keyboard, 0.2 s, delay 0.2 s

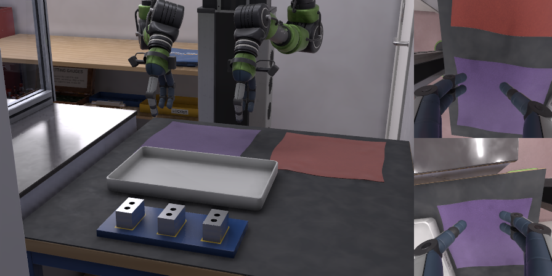R -122 406 1364, 1 100 -1, 31 1 95, 57, tips 0 -38 146, 12 36 147, -12 36 146. L 94 413 1349, 0 100 7, -30 7 -95, 57, tips 0 38 146, 12 -36 146, -12 -36 146. Base. Camera 493, 0 34 94, 100 0 0

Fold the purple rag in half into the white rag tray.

R> d1 L> f1 s2
